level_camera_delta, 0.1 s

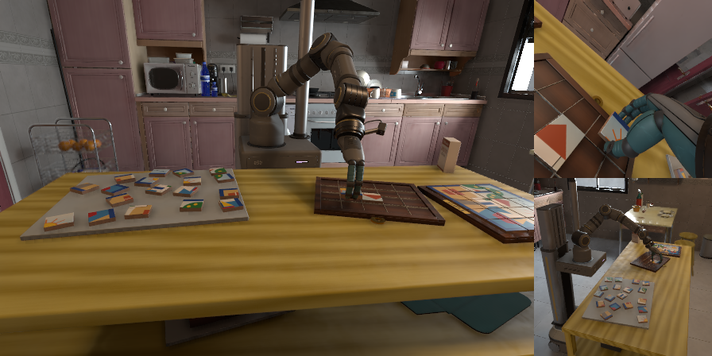R 186 227 572, -2 100 -5, -18 -5 -98, 41, tips 13 11 105, 18 65 105, 3 65 105. Base. Camera 1095, 1 33 94, 100 -2 0

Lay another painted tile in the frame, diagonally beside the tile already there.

R509509500500500500485t500505500i500498501m500498499 B500500500
